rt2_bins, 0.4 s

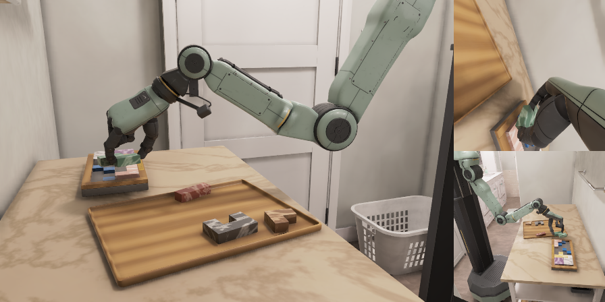R 727 89 93, 32 -39 -86, 78 62 1, 30, tips 19 22 149, 19 89 150, 8 54 76, -14 52 67. Base. Camera 455 892 316, 5 -97 -25, -100 -5 -1

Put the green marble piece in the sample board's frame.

0 167 66 125 128 127 88 221 128 128 128 128 128 128 128 128 128 128 128 128 128 128 128
